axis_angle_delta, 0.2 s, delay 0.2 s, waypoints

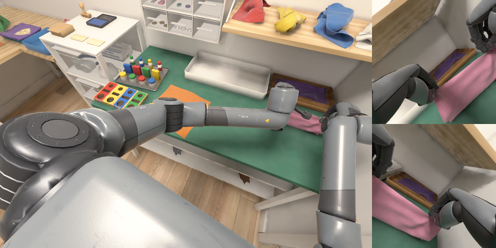R 709 -244 105, 32 1 -95, 95 0 32, 0, tips 16 50 120, 24 54 124, 6 56 125, -13 49 121. L 700 -62 104, 30 -2 -95, -95 4 -30, 0, tips 16 -50 119, 25 -58 124, 6 -57 124, -13 -54 121. Base. Camera 111 37 611, 48 29 -83, 52 -85 0

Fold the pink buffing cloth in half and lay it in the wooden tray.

right position: 0.0 -0.1 -0.1; rotation: -0.89 0.12 -0.45 0.4; thumb: 0.6 2.3 -1.4; index: -0.2 -1.8 -0.9; middle: 0.0 -1.2 -0.6; ring: 0.0 0.0 0.0
left position: 0.0 0.1 0.0; thumb: 0.6 -2.3 -1.3; index: -0.2 1.8 -0.8; middle: 0.0 1.1 -0.5; ring: 0.0 -0.1 0.0
base: 0.0 0.0 0.0
